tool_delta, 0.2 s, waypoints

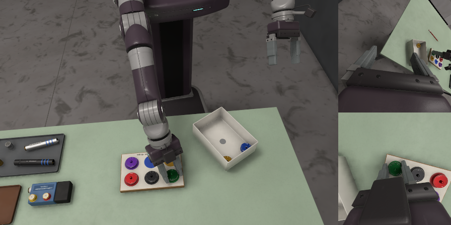R -27 784 356, 22 89 -40, -88 0 -48, 38. L 350 621 673, 5 69 -72, -88 -32 -36, 94. Camera 1669, -4 79 61, 100 5 0

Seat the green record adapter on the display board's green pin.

R500500501500500500510 L500500500
